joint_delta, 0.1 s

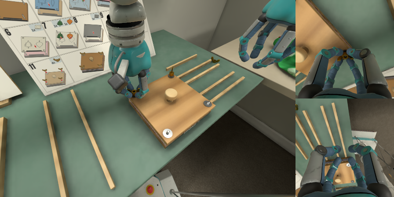R joints 31 83 -42 138 -103 85 102, 291 -343 928, 0 0 -100, -75 66 0, 26, tips 0 -20 123, 20 0 123, 0 20 123, -20 0 123. L joints 87 7 -94 83 -95 69 -155, 356 -66 858, 0 0 -100, -36 93 0, 17, tips 0 15 123, 14 0 123, 0 -15 123, -15 0 123. Torso joints 487. Base. Head -20 50. Camera 149 -26 1076, 60 -22 -77, -34 -94 0

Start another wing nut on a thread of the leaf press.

R504497496489500499448501t500500500i500500500m500501500r500500500 L509506507510507507503500t500500500i500500500m500501500r501500500 B500500500
